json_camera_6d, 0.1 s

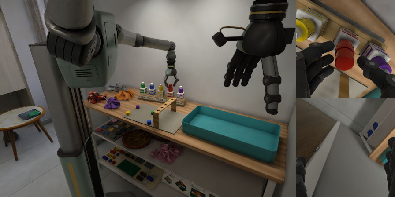R 233 -17 398, 5 91 41, 0 -41 91, 126, tips 0 -75 145, 23 74 147, 0 74 147, -23 74 147. L 191 -115 1474, 4 91 40, 100 -3 -5, 38, tips 0 28 145, 23 -26 147, 0 -27 146, -23 -27 147. Base. Camera 670, -5 -91 -41
{"right": {"position": [0.233, -0.017, 0.398], "rotation": [-0.999, 0.042, 0.018, 0.000, -0.408, 0.913], "gripper": 0.126, "thumb": [0.000, -0.075, 0.145], "index": [0.023, 0.074, 0.147], "middle": [0.000, 0.074, 0.147], "ring": [-0.023, 0.074, 0.147]}, "left": {"position": [0.191, -0.115, 1.474], "rotation": [0.033, -0.404, 0.914, 0.998, -0.027, -0.048], "gripper": 0.038, "thumb": [0.000, 0.028, 0.145], "index": [0.023, -0.026, 0.147], "middle": [0.000, -0.027, 0.146], "ring": [-0.023, -0.027, 0.147]}, "base": [0.000, 0.000, 0.000]}

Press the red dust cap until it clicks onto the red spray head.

{"right": {"position": [0.234, -0.017, 0.399], "rotation": [-0.999, 0.043, 0.019, 0.000, -0.409, 0.912], "gripper": 0.126, "thumb": [0.000, -0.075, 0.145], "index": [0.023, 0.074, 0.147], "middle": [0.000, 0.074, 0.147], "ring": [-0.023, 0.074, 0.147]}, "left": {"position": [0.191, -0.113, 1.475], "rotation": [0.033, -0.405, 0.914, 0.998, -0.028, -0.049], "gripper": 0.038, "thumb": [0.000, 0.028, 0.145], "index": [0.023, -0.026, 0.146], "middle": [0.000, -0.027, 0.146], "ring": [-0.023, -0.027, 0.147]}, "base": [0.000, 0.000, 0.000]}
